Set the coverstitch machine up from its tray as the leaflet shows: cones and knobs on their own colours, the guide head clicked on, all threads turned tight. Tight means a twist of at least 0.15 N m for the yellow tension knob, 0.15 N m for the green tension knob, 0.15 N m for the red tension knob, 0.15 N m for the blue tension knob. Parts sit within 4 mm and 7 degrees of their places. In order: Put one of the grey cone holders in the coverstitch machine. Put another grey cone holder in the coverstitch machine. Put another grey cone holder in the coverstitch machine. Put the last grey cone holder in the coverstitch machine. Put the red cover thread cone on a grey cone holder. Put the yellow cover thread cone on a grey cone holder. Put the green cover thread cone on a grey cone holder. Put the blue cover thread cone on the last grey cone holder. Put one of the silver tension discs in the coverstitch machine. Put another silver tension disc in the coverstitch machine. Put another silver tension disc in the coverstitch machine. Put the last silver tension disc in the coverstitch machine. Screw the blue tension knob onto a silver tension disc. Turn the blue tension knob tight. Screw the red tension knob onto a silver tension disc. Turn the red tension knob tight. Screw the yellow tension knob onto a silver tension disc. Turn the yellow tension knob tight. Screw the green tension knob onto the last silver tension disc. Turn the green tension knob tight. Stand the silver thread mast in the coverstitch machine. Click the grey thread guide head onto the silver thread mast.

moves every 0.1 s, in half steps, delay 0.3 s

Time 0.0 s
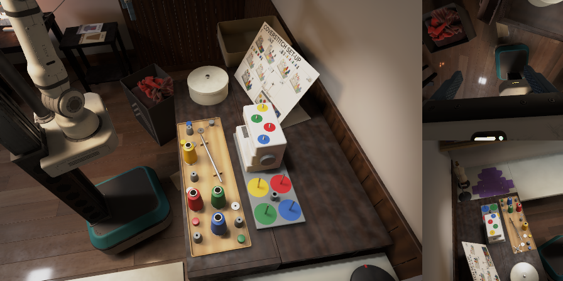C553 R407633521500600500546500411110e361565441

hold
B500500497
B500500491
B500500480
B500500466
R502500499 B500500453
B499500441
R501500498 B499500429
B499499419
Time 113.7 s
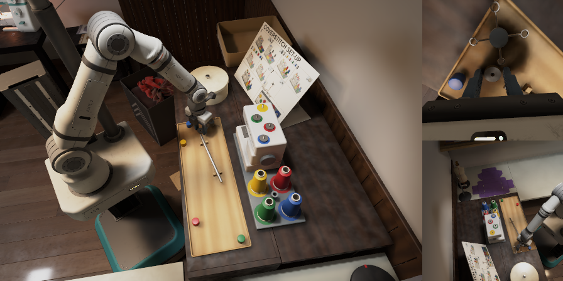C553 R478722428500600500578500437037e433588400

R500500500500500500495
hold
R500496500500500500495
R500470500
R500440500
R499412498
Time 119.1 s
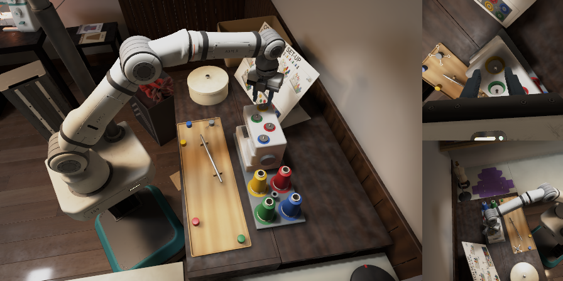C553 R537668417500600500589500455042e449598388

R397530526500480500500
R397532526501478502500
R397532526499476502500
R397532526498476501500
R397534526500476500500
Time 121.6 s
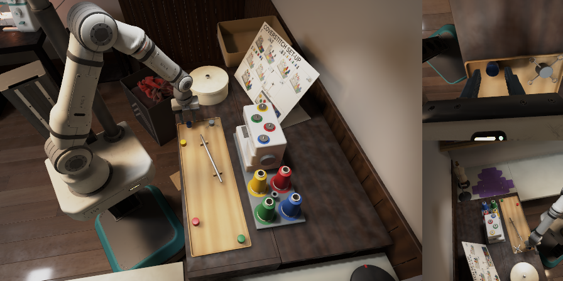C553 R464717437500600500599500515041e423583402

R500504500
hold
R500500500
hold
R500500500502500499462
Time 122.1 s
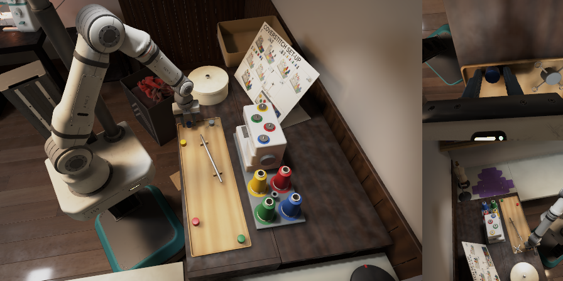C553 R464722437500600499599500515038e426585405

hold
R500500500500500500500
hold
hold
hold
R499496498
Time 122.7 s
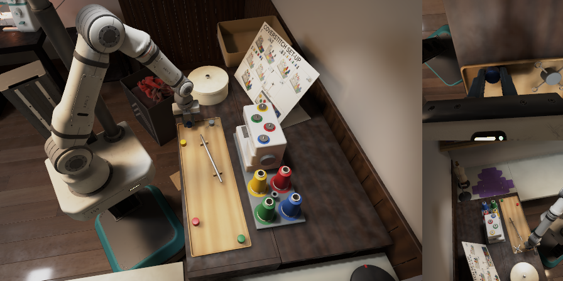C553 R464722437500600500599500515025e426585405

R505474494
R511448486500496500500
R526430467500486500500
R543426448500476500500
R556432435500468500500
R558440429498466501500
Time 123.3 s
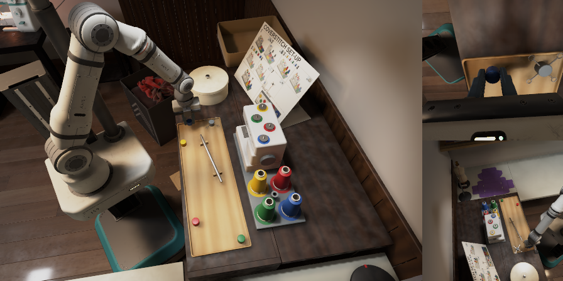C553 R466715435500600500598500518025e423582402

R558446429498464501500
R557450433500462500500
R556452435499462498500
R555454438499462498500
R556454444500462500500
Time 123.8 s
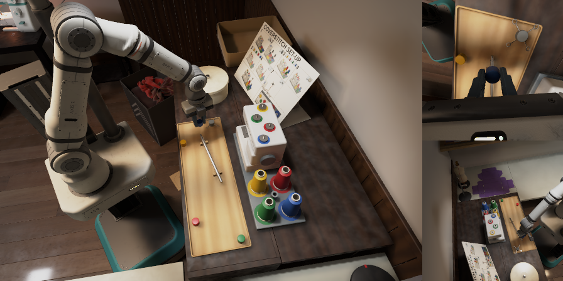C553 R480698417499600500589501546025e420576387

R557454447498462501500
R560454451498462499500
R564454456499462498500
R569454459500462500500
R574454461500462500500
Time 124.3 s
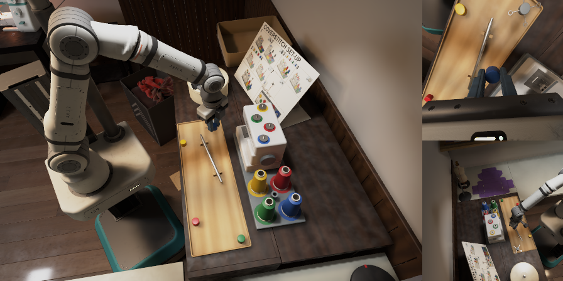C553 R495685402499600500567501574025e421575379

R577450463500462500500
R580448462500464500500
R584448458500464500500
R586452458499466498500
R578466462499474498500
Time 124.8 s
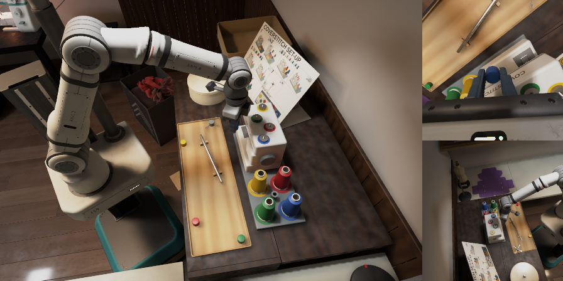C553 R514672391499600500537500593025e429578375

R568486467500482500500
R544514481500490500500
R522530491
R506522498
hold
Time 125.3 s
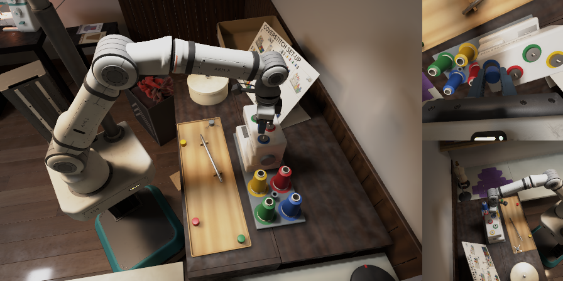C553 R534664380499600500514500599025e443588372

R500502500
hold
R500502500
R500506500
R500512500
R500516500
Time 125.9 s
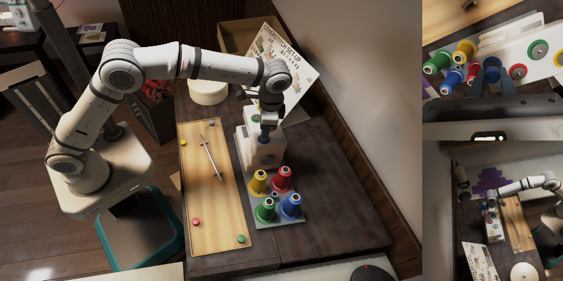C553 R536668380499600500513500599025e446590371

R500516500
R500516500
R500514500500506500500
R500508500500546500500
R500502500499588498500
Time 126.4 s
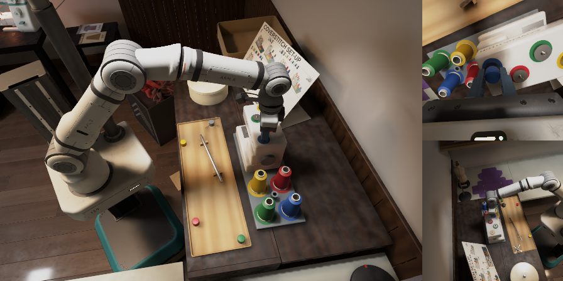C553 R536671380499600500513500599025e446591371

R500502500500608500500
R500502500500612500500
R500502500500614500500
R500502500500614500500
R500502500500614500500
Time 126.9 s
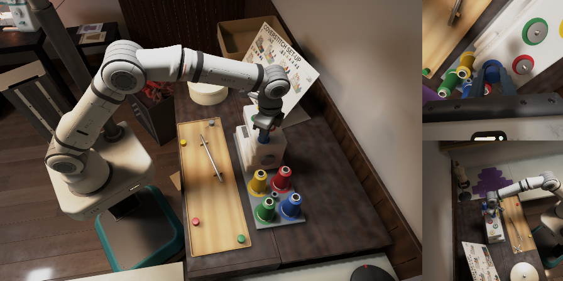C553 R536673380499600500561500579025e447591371

R500502500500614500500
R500502500500612500500
R500502500500612500500
R500502500500614500500
R498502501500614500500
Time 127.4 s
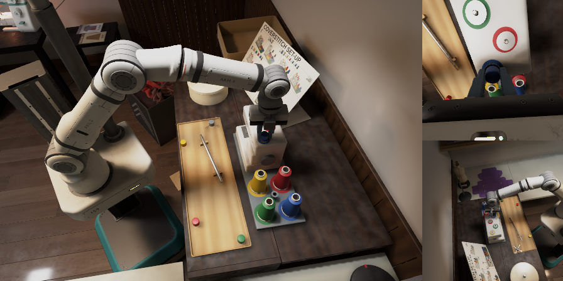C553 R536673380500600500599500486025e447591371

R498502501500612500500
R498502501500612500500
R498502501500614500500
R498502501500614500500
R498502501500612500500
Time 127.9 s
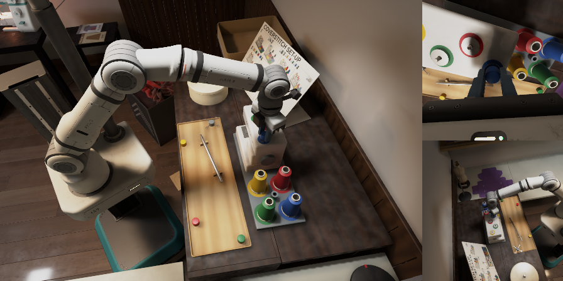C553 R536673380500600500539500408025e446591371

R498502501500612500500
R498502501500612500500
R498502501500614500500
R499502502500614500500
R499502502500612500500
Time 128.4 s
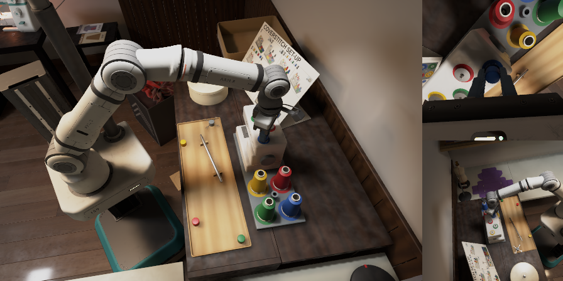C553 R536673379500600500440500420025e446591371

R499502502500612500500
R499502502500614500500
R499502502500614500500
R499502502500612500500
R501502502500612500500
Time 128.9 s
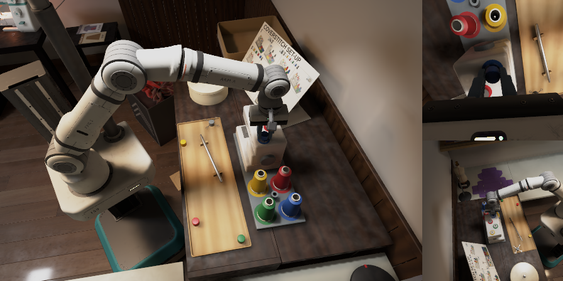C553 R536673379500600499401500511025e447591371

R501500502500606500500
R501500502500568500500
hold
hold
hold
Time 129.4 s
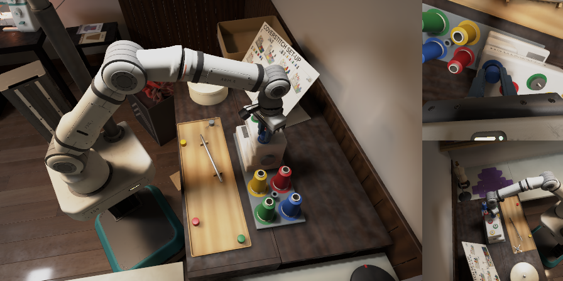C553 R536673380499600500458500591025e447591371

R501500502500500500510
R501500502500498500508
hold
R500500500500490500500
R499500498500454500500
R500500500500414500500
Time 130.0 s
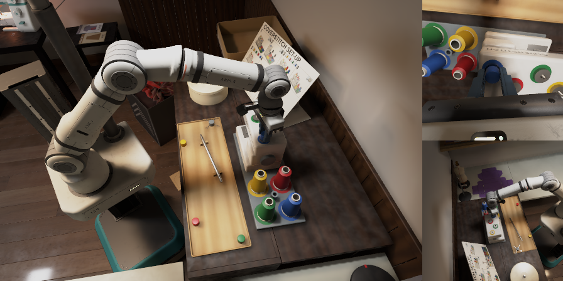C553 R536673380499600500468500595029e447591371

R500500500500394500500
R498500501500390500500
R498500501500388500500
R500498500500388500500
R500498500500388500500
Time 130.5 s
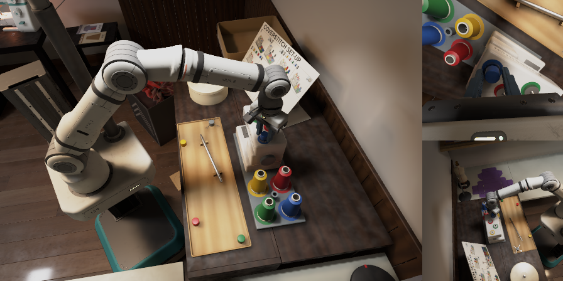C553 R536673380499600499424500565033e447591371

R500500500500388500500
R500500500500388500500
R500500500500388500500
R500500500500388500500
R500500500500388500500
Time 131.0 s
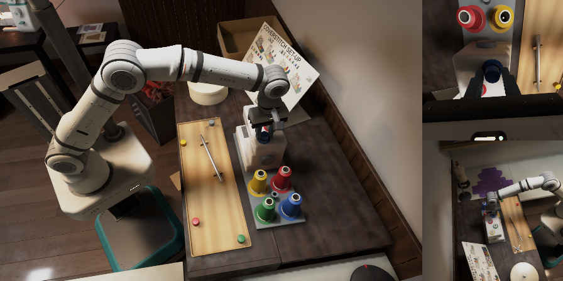C553 R536673380500600499405500469033e446591371

R500500500500388500500
R500500500500388500500
R500498500500388500500
R500498500500388500500
R500500500498388501500
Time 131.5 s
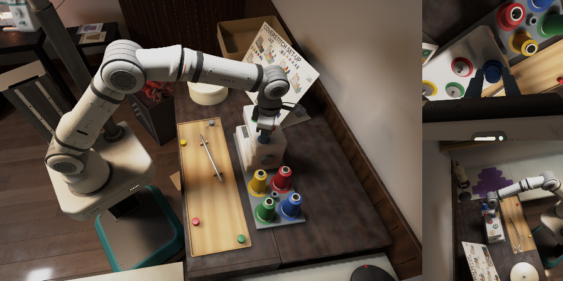C553 R536673380500600500478500402033e446591371

R500500500498388501500
R500500500500388500500
R500500500500388500500
R498500501500388500500
R498500501500388500500
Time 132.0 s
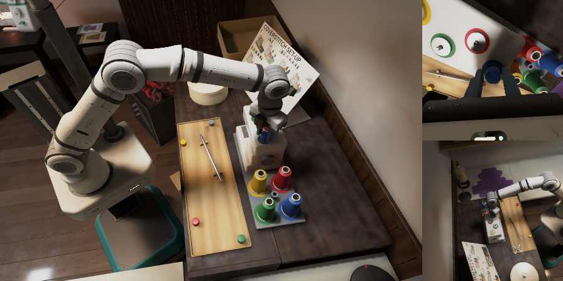C553 R536673380500600500573500431033e447591371

R500498500500390500500
R500498500500390500500
R500500500500388500500
R500500500500388500500
R500500500500388500500
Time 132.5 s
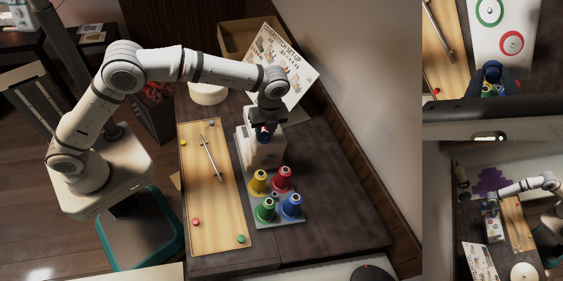C553 R536673380500600500596500527033e447591371

R500500500500396500500
R500500500500434500500
R500500500500474500500
hold
hold
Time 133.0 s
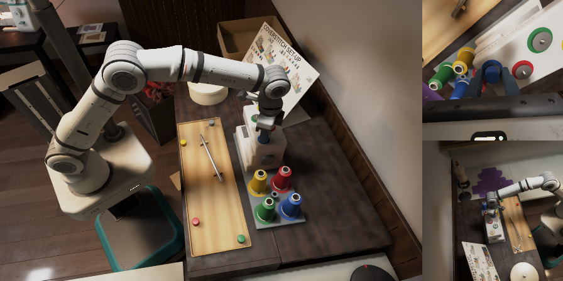C553 R536673380499600500529500596033e447591371

R498500501500502500467
hold
R500498500500502500500
R500498500500510500500
R500498500502546499500
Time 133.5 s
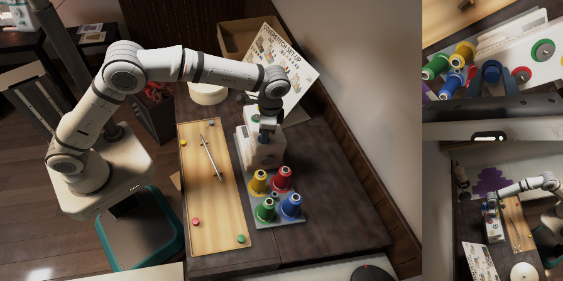C553 R536673380499600500518500598031e447591371

R500498500500586500500
R500498500500608500500
R500498500500612500500
R500498500500612500500
R500498500500612500500
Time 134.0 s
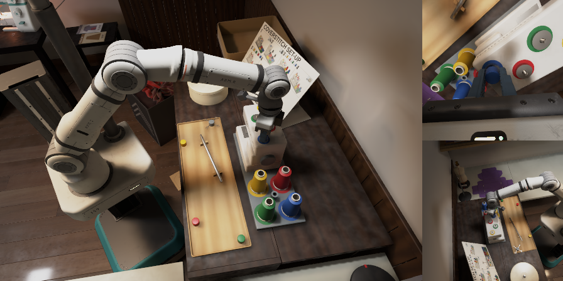C553 R536673380499600500549500587024e447591371

R500498500500614500500
R500498500500614500500
R500498500500612500500
R500498500500612500500
R498498501500614500500
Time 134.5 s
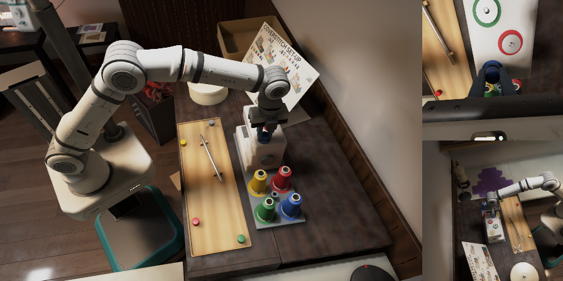C553 R536673380500600500600500503024e447591371

R498498501500614500500
R498498501500612500500
R498498501500612500500
R498498501500614500500
R498498501500614500500
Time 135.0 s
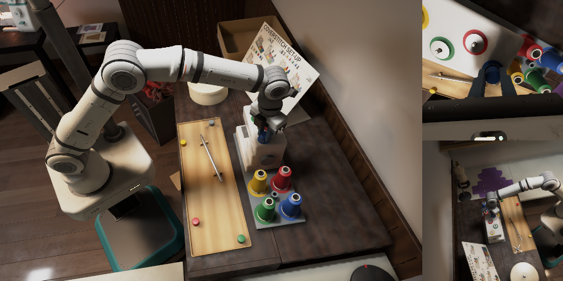C553 R536673380500600500553500415024e446591371

R498498501500612500500
R498498501500612500500
R498498501500614500500
R499498502502614499500
R499498502502612499500
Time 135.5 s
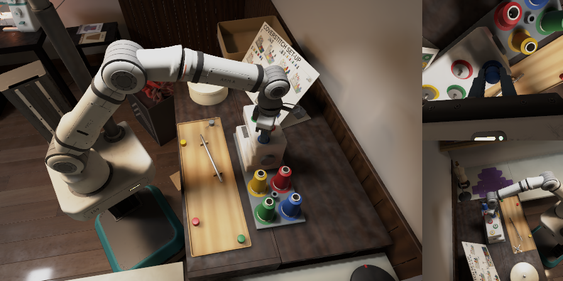C553 R536673379500600499453499411024e446591371

R499496502502612499500
R499496502502614499500
R499496502502614499500
R499496502500612500500
R501496502500612500500
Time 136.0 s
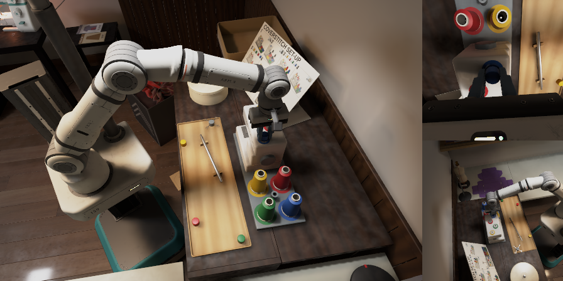C553 R536673379499600499400499495024e447591371

R501496502500614500500
R501496502500606500500
R501496502499566498500
R501496502499526498500
hold
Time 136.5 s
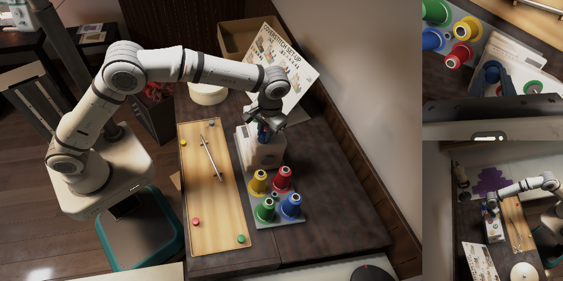C553 R536673379499600500446500584024e447591371

hold
R501496502500498500510
R501496502500496500509
hold
R500498500500490500500
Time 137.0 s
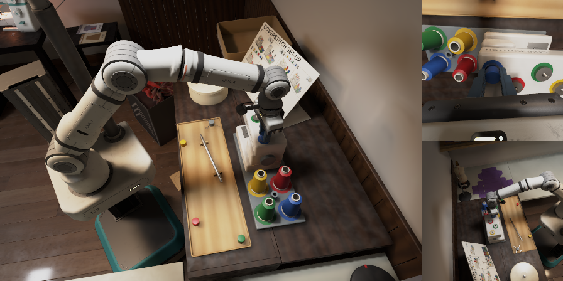C553 R536673380499600500473500596024e447591371

R499500498500454500500
R499500498500414500500
R500500500500394500500
R500500500500388500500
R500500500500386500500
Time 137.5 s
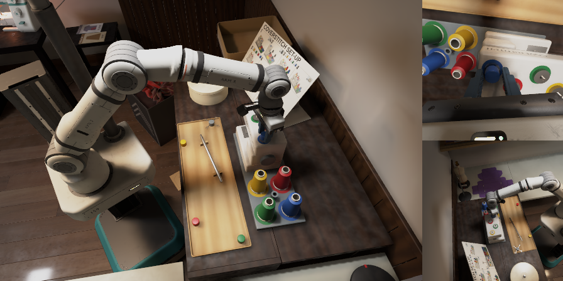C553 R536673380499600500459500591033e447591371

R498500501500386500500
R498500501500388500500
R500500500500388500500
R500500500500386500500
R500498500500386500500
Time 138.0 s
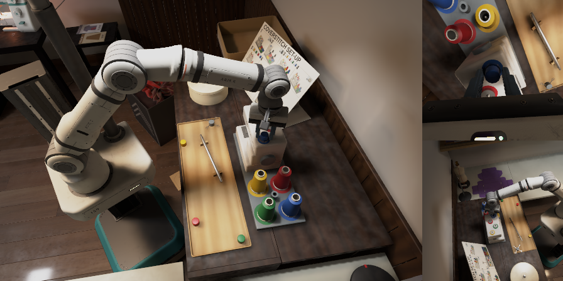C553 R536673380500600499401500513033e447591371

R500498500500388500500
R500500500500388500500
R500500500501388502500
R500500500500386500500
R500500500500386500500
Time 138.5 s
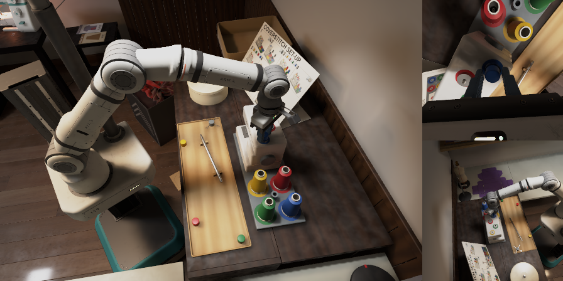C553 R536673380500600500438500421033e446591371

R500498500500388500500
R500498500500388500500
R500500500500386500500
R500500500500386500500
R500500500500388500500
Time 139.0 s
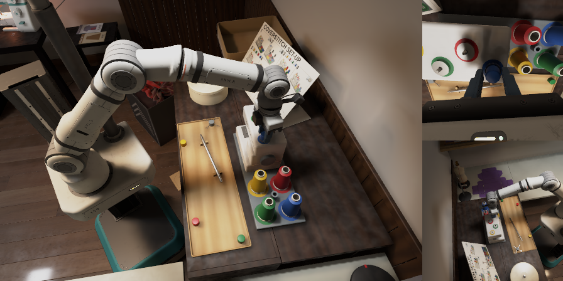C553 R536673380500600500537500407033e446591371

R500500500500388500500
R498500501500386500500
R498500501500386500500
R500500500499388498500
R500498500499388498500
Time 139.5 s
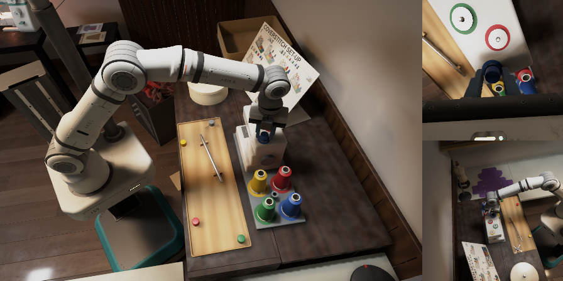C553 R536673380499600500599501485033e447591371

R500498500500386500500
R500500500500386500500
R500500500500396500500
R500500500500434500500
R500500500500474500500
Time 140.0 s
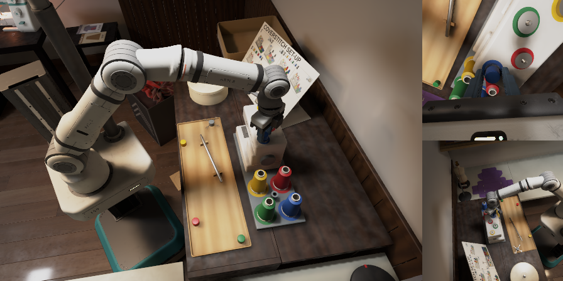C553 R536673380500600500563500578033e447591371

R500500500
hold
hold
hold
R500500500500502500467
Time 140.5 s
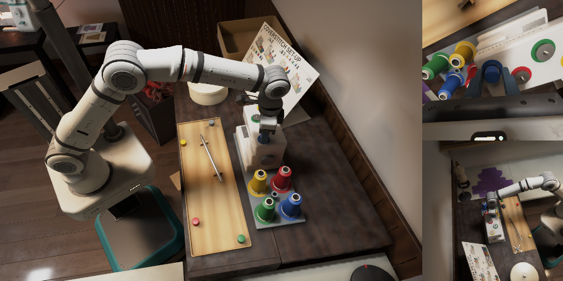C553 R536673380499600500517500599033e447591371

hold
R500500500500502500500
R500500500500510500500
R500500500500546500500
R500500500500586500500
R500500500500606500500
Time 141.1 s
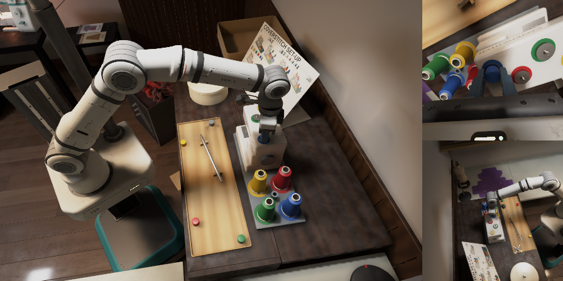C553 R536673380499600500518500598025e447591371

R500500500500612500500
R500500500500612500500
R500500500500612500500
R500500500500614500500
R500500500500614500500
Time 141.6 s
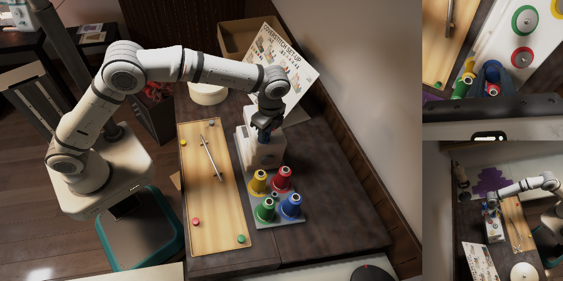C553 R536673380499600500579500561025e447591371

R500500500500612500500
R500500500500612500500
R500500500500614500500
R500498500500614500500
R500498500500612500500
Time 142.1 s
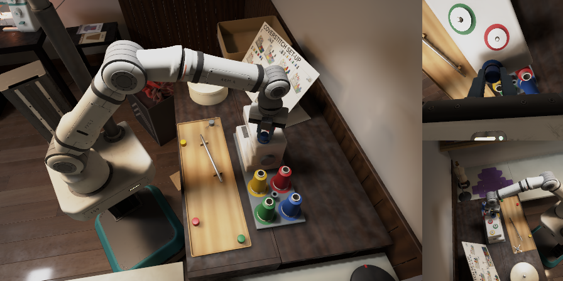C553 R536673380500600500593500463025e447591371

R498498501500612500500
R498498501500614500500
R498498501500614500500
R498498501500612500500
R498498501500612500500
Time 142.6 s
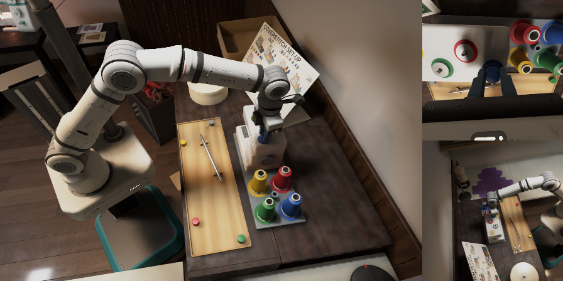C553 R536673380500600500515500401025e446591371

R498498501500614500500
R498498501500614500500
R498498501500612500500
R498498501500612500500
R498498501500614500500
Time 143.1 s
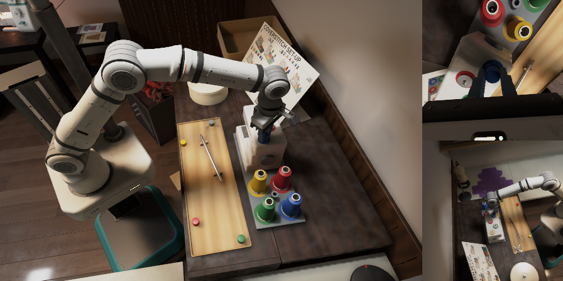C553 R536673380500600500422500438025e446591371

R498498501500614500500
R498498501500612500500
R498498501500612500500
R498498501500614500500
R498498501500606500500
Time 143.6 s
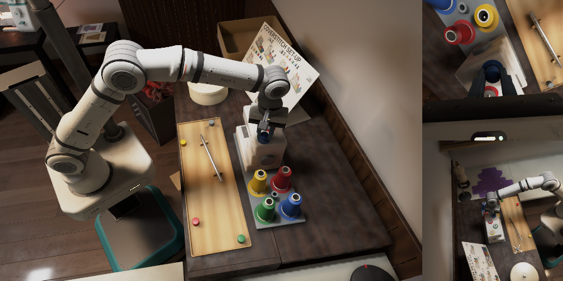C553 R536673380500600500407500536025e447591371

R498498501500568500500
hold
hold
hold
R498498501500498500510
